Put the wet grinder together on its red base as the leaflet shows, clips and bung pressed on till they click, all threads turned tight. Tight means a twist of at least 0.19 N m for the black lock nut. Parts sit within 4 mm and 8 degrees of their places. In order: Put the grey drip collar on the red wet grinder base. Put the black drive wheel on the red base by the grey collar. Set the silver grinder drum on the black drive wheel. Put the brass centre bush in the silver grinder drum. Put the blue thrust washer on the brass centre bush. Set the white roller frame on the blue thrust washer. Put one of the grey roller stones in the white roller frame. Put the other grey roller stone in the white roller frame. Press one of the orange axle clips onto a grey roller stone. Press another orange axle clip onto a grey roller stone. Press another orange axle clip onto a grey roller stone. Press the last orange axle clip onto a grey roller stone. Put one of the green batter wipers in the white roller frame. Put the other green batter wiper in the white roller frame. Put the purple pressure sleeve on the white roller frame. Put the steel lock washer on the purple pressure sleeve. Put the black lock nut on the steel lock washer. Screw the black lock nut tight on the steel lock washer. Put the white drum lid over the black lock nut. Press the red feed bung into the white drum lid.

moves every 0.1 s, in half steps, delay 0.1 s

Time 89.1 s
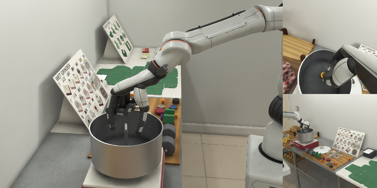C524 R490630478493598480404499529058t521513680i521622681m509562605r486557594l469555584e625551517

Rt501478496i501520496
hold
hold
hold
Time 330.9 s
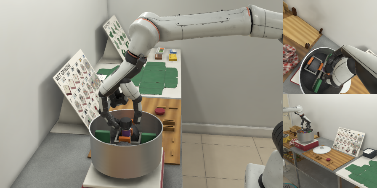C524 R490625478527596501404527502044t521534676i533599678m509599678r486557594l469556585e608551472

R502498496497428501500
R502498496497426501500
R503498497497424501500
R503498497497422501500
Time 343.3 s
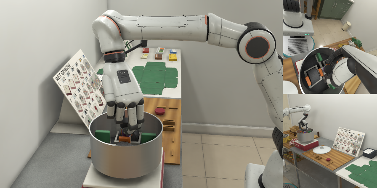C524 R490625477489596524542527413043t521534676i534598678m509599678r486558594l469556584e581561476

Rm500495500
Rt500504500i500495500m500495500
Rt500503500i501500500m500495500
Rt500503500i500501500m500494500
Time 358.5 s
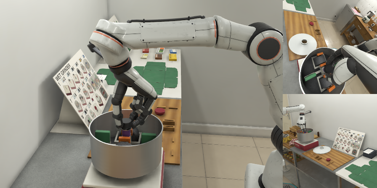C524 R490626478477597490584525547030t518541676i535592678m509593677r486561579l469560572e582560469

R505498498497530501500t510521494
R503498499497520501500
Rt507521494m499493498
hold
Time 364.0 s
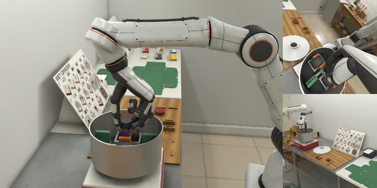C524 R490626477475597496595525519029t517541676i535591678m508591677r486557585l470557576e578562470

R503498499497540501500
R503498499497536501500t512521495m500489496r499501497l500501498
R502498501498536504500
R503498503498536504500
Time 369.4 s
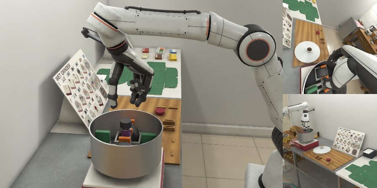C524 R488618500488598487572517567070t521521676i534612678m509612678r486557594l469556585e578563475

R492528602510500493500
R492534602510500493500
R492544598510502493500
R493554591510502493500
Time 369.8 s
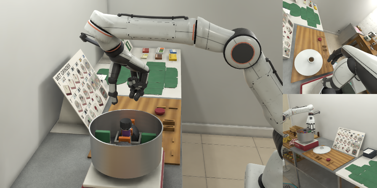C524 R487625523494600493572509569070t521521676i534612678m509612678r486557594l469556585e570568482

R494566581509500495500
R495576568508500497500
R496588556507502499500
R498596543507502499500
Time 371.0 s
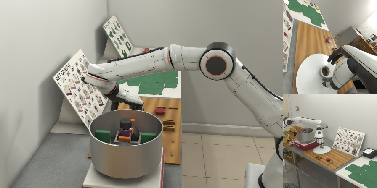C524 R486668547501600500573499568070t521521676i534612678m509612678r486557594l469556585e561579490

hold
hold
hold
R501498498
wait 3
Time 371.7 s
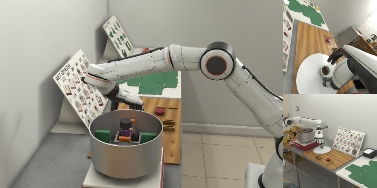C524 R485668547500600500573500568070t521521676i534612678m509612678r486557594l469556585e561579490

R502508501
R503518499
R503526499
R503528499
R503524499
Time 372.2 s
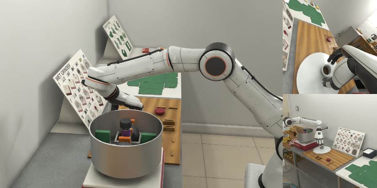C524 R485673547501600500573499568070t521521676i534612678m509612678r486557594l469556585e559580490

R502514501
R502504501
hold
hold
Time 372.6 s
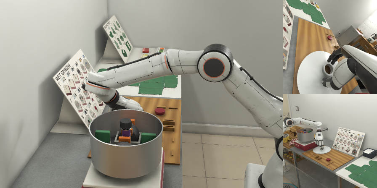C524 R485676547500600500573500568070t521521676i534612678m509612678r486557594l469556585e559581490

Rt500503500i500497500m500497500
Rt500506500i500495500m500495500
Ri500495500m500495500
Rt500504500i500495500m500495500
Rt500503500i500495500m500495500
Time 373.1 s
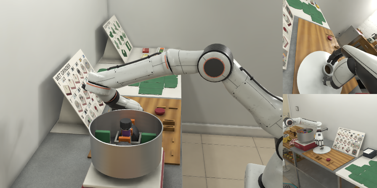C524 R485676547500600500573500568058t521527676i534606678m509606678r486557594l469556585e559581490

Rt500503500i500495500m500495500
Rt500503500i500495500m500495500
Rt500503500i500495500m500495500
Rt500499500i500499500m500501500
Rt501512498i499495499m500495498r500500498l501500498
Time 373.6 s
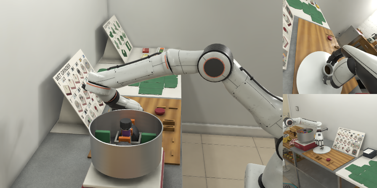C524 R485676547500600500573500568051t521529676i534600678m509601678r486557594l469556585e559581490

Rt502526494i498489497m500489496r500500496l501501496
Rt503536490i498483495m499483494r500500496
Rt503534491i498483496r500500496l501501496
Rt503534491i498482496m499483495r500500496l501501497
Rr500501496l501501497
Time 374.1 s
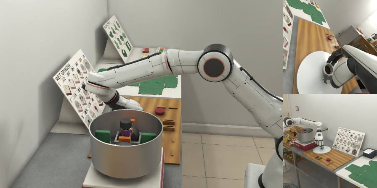C524 R485676547500600500573500568046t521532676i534599678m508600677r486557588l470557579e559581490

Rr500501496l500501497
hold
R502496501t503535490r500501496l500501497
R503482499
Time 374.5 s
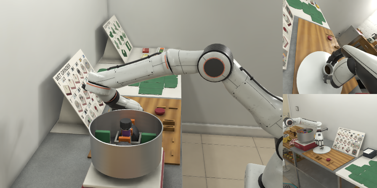C524 R485676547500600500573500568046t521532676i534599678m508599678r486558584l470558576e559581490

R503460499r499501497l500501497
R501434498
R501418498r499502498
R503402499500498500500
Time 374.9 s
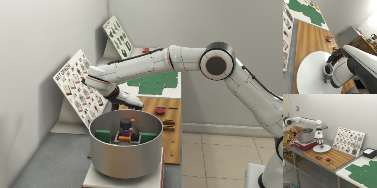C524 R485666547500600500573500568046t521532676i534599678m508599678r486559580l469559573e562578490

R504396495
R503392493500498500500
R502394490500496500500
R503394488500494500500
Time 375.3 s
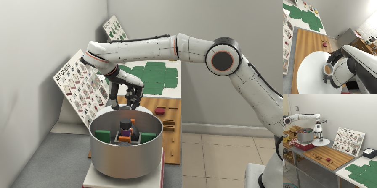C524 R486643546500600500572500570046t521532676i534599678m508599678r486560580l469559572e565574488

R502394486499492497500
R503398479499490497500
R504398471500486500500
R506404459500478500500
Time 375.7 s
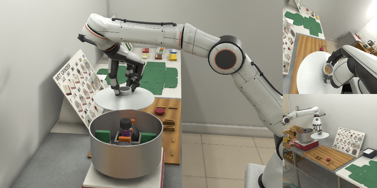C524 R486620542500600500567500574046t521532676i534599678m508599678r486560580l469559572e567572485

R506418448500472500500
R507448437500470500500
R508472431501466498500
R509490429501464498500
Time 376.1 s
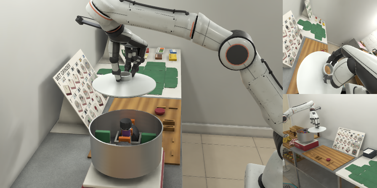C524 R487605530500600500549499587046t521532676i534599678m508599678r486560580l469559572e575564478

R509494429500464500500
R509496429499464502500
R509496427499464502500
R509496427499464502500
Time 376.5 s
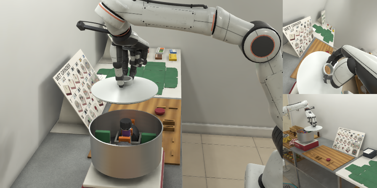C524 R487605514501600501523499597046t521532676i534599678m508599678r486560580l469559572e588557472

R509496429499464502500
R508496431497466501500
R508496431498466499500
R509496429500464500500
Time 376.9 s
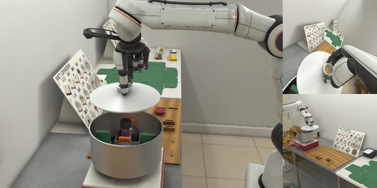C524 R488605498501600501496499600046t521532676i534599678m508599678r486560580l469559572e598553469

R509500429499464502500
R510506432497464501500
R508514435497466501500
R507518457497478501500
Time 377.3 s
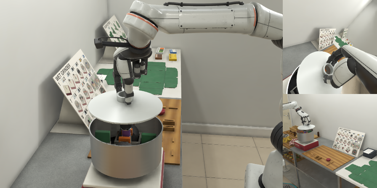C524 R489606482501600502469499595046t521532676i534599678m508599678r486560580l469559572e607551468

R504520478497488501500
R501512494
R503502499
hold
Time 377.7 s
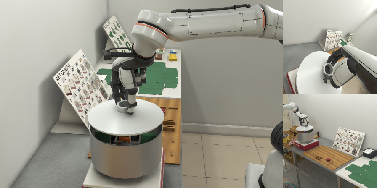C524 R490610477500600501461499592046t521532676i534599678m508599678r486560580l469559572e609551468

hold
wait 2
R501498503
R502498505
hold
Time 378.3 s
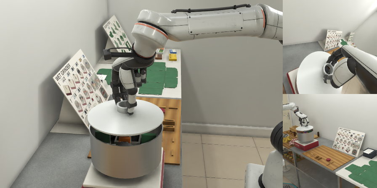C524 R490610477500600501461499592046t521532676i534599678m508599678r486560580l469559572e609551468

Rt503534490i497481495m501484495r500501499
hold
hold
hold
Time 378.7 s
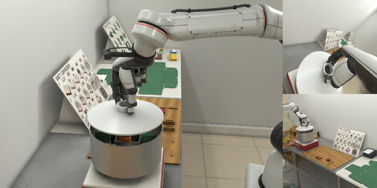C524 R490610477500600501461499592046t521532676i534599678m509600678r486561579l469559572e609551468

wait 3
R504498502
R504508502
R502520501
R502530501
R502532501
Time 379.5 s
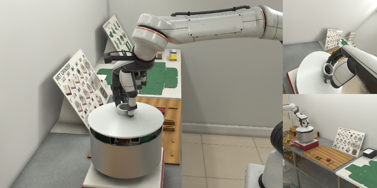C524 R490614477500600501461500592046t521532676i534599678m509600678r486561579l469559572e609551468

R502528501
R502522501
R504510502
hold
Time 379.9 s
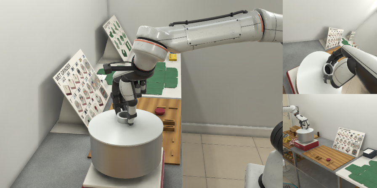C524 R490619477500600501461499592046t521532676i534599678m509600678r486561579l469559572e609551468

hold
R502500501
Rt503526494i497486497m500488496
Rt501509499i499495499m500496499
Rt500499500i500501500m500501500
Rt500499500i500501500m500501500
Rt500499500i500502500m500502500
Rt500498500i500502500m500502500
Rt500495500i500506500m500505500r500499502l500499502
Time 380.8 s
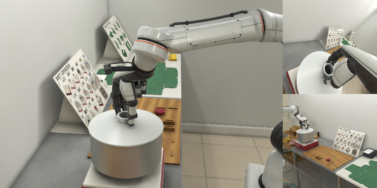C524 R490620477500600501461499592052t521529676i534602678m509603678r486561579l469559572e609551468

Rt500494500i500507500m500506500r500496504
Rt500497500i499505500r500498508l501497507
Ri499501500r500499506l501499504
Rt501500500r500500504l501498507
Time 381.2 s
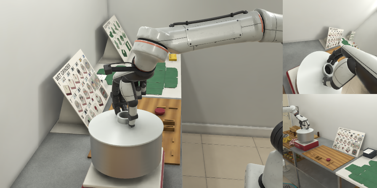C524 R490620477500600501461499592063t521524676i534608678m509609678r486558587l469557578e609551468

Rr500500503l501499506
Rr500500503l501498504
Rr500500503l501500502
Rr500500503
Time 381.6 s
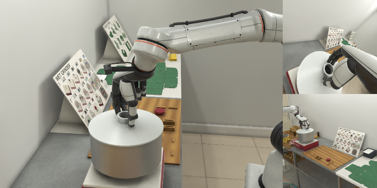C524 R490620477500600501461499592063t521524676i533608678m509609678r486557591l470555584e609551468

R502496501i500501500r500500503
R502482501l500500501
R503466503
R504454511500498500500
R507452523500496500500
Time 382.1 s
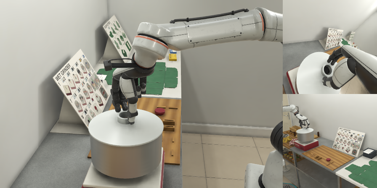C524 R490615478500600501461499592063t521524676i533609678m509609678r486557593l470555585e610551468

R516470551500494500500
R523492579500492500500
R526510596499490502500
R527522598499490502500
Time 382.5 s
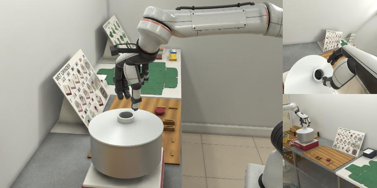C524 R493610490500600500456500590063t521524676i533609678m509609678r486557593l470555585e617550470

R527532598502490501500
R527538598502490501500
R526540596502490501500
R528542597502490501500
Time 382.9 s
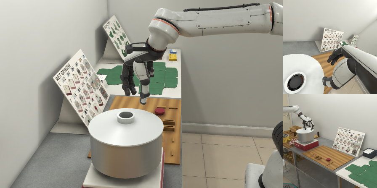C524 R499618511501600499448501586063t521524676i533609678m509609678r486557593l470555585e623550471

R528542597504490502500
R528544597504490502500
R526544596502490501500
R526542596501492503500
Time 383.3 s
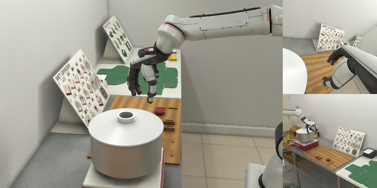C524 R505627532501600500441501581063t521524676i533609678m509609678r486557593l470555585e623550471

R526542596503492503500
R526544596504490502500
R526544596502490501500
R525544598502490501500
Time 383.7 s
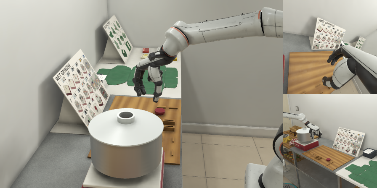C524 R511636553501600499435501576063t521524676i533609678m509609678r486557593l470555585e618550475

R526544596502490501500
R526544596504492502500
R526544596504492502500
R527546594502490501500
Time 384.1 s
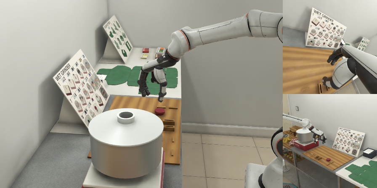C524 R516646574500600500429501571063t521524676i533609678m509609678r486557593l470555585e611552485

R525548593502490501500
R525550593502492501500
R525556589502492501500
R523560583503492503500
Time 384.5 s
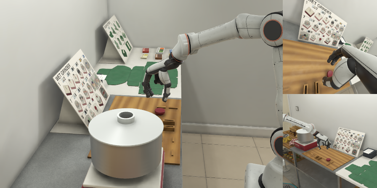C524 R522657594501600499424501565063t521524676i533609678m509609678r486557593l470555585e604557499

R519564573503492503500
R517564559502494501500
R510554535
R504538515
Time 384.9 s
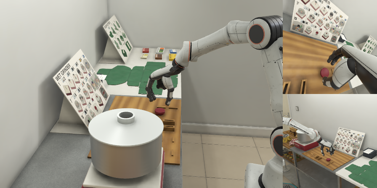C524 R526671609501600499420501560063t521524676i533609678m509609678r486557593l470555585e601563512

R501516503504500502500
R501506498
hold
hold
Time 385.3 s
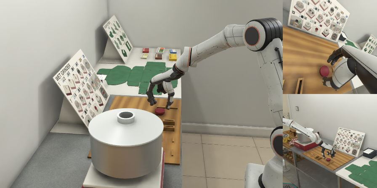C524 R526674610500600500420500560063t521524676i533609678m509609678r486557593l470555585e600564513

hold
hold
R502498496
R501498494
hold
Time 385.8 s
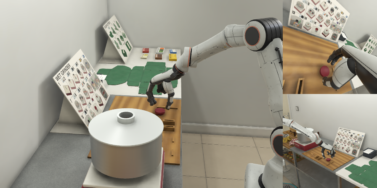C524 R526674610500600500420500560063t521524676i533609678m509609678r486557593l470555585e600564512

hold
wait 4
R501508498
R503518499
R503526497
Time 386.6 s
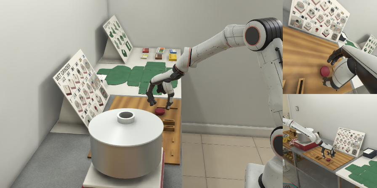C524 R526676610500600500420500560063t521524676i533609678m509609678r486557593l470555585e600564513

R503526497
R501522498
R500514500
R501506498
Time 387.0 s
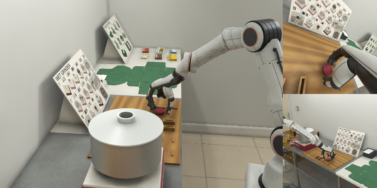C524 R526681610500600500420500560063t521524676i533609678m509609678r486557593l470555585e599565515

hold
hold
hold
Rt500505500i500495500m500495500
hold
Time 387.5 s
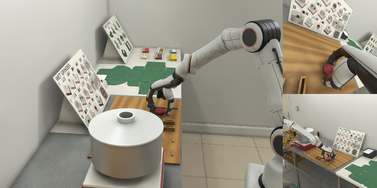C524 R526682610500600500420500560063t521524676i533609678m509609678r486557593l470555585e599566515

Ri500494500m500495500
Rt500504500i500494500m500495500
Ri500494500m500495500
Rt500503500i500494500m500495500
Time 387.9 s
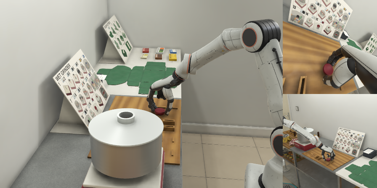C524 R526682610500600500420500560049t522530676i533600678m509601678r486557593l470555585e599566515

Rt500499500i500499500m500495500
Ri500498500m500499500
Rt501514498i499493498m500495498r500500498l500500498
Rt502528494i499486497m500489496r500500496l501500496
